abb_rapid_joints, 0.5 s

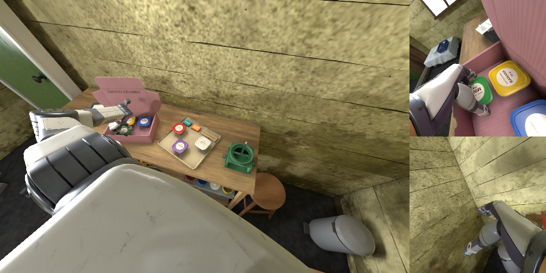R joints -35 7 65 138 74 -41 32, 327 -483 397, 87 32 -36, 44 -83 33, 96, tips 15 -12 123, 21 106 124, 4 106 125, -13 107 122, -28 104 102. L joints -10 73 -24 59 46 -58 125, 256 797 54, 11 8 -99, 56 -83 0, 62, tips 14 6 125, 15 -99 126, 6 -44 68, -10 -41 61, -22 -41 55. Torso joints 901. Base. Head 36 54. Camera 109 42 753, 47 34 -81, 58 -81 0
T_ROB_R: MoveAbsJ [-34.8,7.4,65.0,137.8,74.5,-41.4,32.2], vmax, fine, tool0;
T_ROB_R: g_MoveTo 96.0;
T_ROB_R: Set_thumb [14.9,-12.0,123.1];
T_ROB_R: Set_index [21.1,105.6,124.2];
T_ROB_R: Set_middle [3.9,106.3,125.3];
T_ROB_R: Set_ring [-12.5,106.7,121.6];
T_ROB_R: Set_little [-28.1,104.4,102.2];
T_ROB_L: MoveAbsJ [-9.7,72.7,-24.1,59.1,46.0,-58.2,124.9], vmax, fine, tool0;
T_ROB_L: g_MoveTo 62.0;
T_ROB_L: Set_thumb [14.4,5.7,124.6];
T_ROB_L: Set_index [14.9,-98.6,125.9];
T_ROB_L: Set_middle [6.2,-44.0,68.3];
T_ROB_L: Set_ring [-9.9,-41.0,60.7];
T_ROB_L: Set_little [-21.8,-40.5,54.6];
Set_torso [901.3];
Set_base [0.0,0.0,0.0];
Set_head [35.5,54.5];

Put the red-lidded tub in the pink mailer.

T_ROB_R: MoveAbsJ [-34.7,7.5,64.9,137.7,74.4,-41.4,32.2], vmax, fine, tool0;
T_ROB_L: MoveAbsJ [-21.6,84.5,-21.7,70.5,54.6,-57.4,131.6], vmax, fine, tool0;
T_ROB_L: g_MoveTo 60.5;
T_ROB_L: Set_thumb [14.5,5.6,124.7];
T_ROB_L: Set_index [14.9,-99.8,125.1];
T_ROB_L: Set_middle [6.2,-43.2,74.1];
T_ROB_L: Set_ring [-10.2,-40.1,65.0];
T_ROB_L: Set_little [-21.6,-40.0,58.3];
Set_base [0.0,-0.1,0.0];
